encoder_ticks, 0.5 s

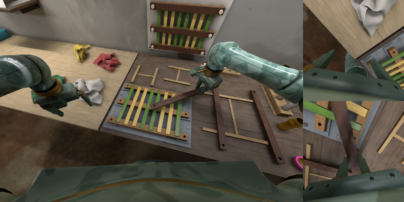R joints 74 52 -70 104 112 -114 -23, 486 -272 94, 1 0 -100, 94 33 1, 29. L joints 66 74 -62 129 118 -114 113, 376 323 128, 0 0 -100, 39 -92 0, 110. Torso joints 297. Base. Camera 152 -2 519, 54 -2 -84, -3 -100 0
2887,2640,1249,3234,3320,755,1790,29,2804,2887,1342,3513,3393,756,3334,110,297,0,0,2048

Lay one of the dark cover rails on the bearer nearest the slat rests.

2966,2413,1146,3130,3313,771,2254,0,2804,2887,1342,3513,3393,757,3334,110,297,0,0,2048
